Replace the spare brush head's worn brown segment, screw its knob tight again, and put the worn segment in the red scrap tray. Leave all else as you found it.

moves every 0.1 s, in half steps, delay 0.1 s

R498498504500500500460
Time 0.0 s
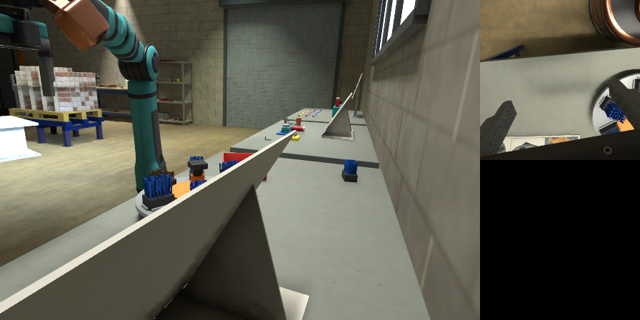C516 R402510385500600500522500598110

R504498506500506500460
R515498511500516500465
R542496524500542500500
R576496541500572500500
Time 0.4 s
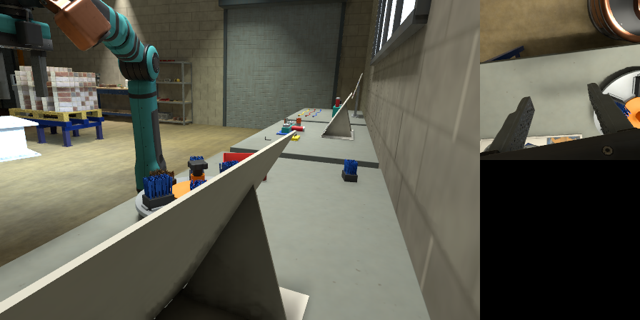C516 R403510385500600500527500596064

R602496555500596500500
R613498561498608499500
R615500562498612499500
R616508560498614499500
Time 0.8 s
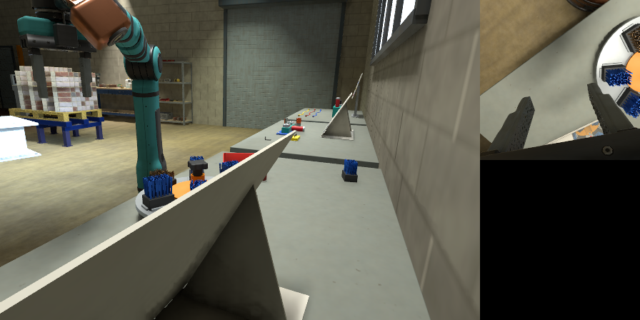C516 R420510394499600500573500568064

R617516561498614499500
R616536562498612499500
R615556562498610499500
R613574561501608498500
